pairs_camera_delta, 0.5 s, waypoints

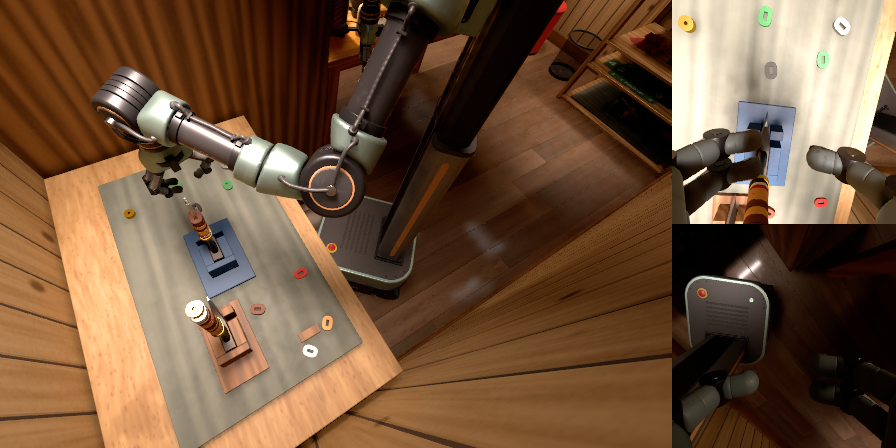R 97 -539 1077, -2 50 86, 6 -86 50, 37, tips 0 -28 129, 12 27 130, -12 26 131. L -314 -90 676, -6 37 93, 82 -51 26, 32, tips 0 25 129, 12 -24 130, -12 -24 130. Base. Camera 1547, 9 -48 -87

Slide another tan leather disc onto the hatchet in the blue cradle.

R: position x=+0 y=+0 z=+1 grip=+1 thumb thumb_x=+0 thumb_y=+0 thumb_z=+0 index index_x=+0 index_y=+0 index_z=+0 middle middle_x=+0 middle_y=+0 middle_z=+0 | L: position x=-41 y=-106 z=+165 rotation rx=+1.0 ry=-9.0 rz=-12.5 grip=+1 thumb thumb_x=+0 thumb_y=+1 thumb_z=+0 index index_x=+0 index_y=+0 index_z=+0 middle middle_x=+0 middle_y=+1 middle_z=+0 | base forward=+0 left=+0 turn_left=+0.0
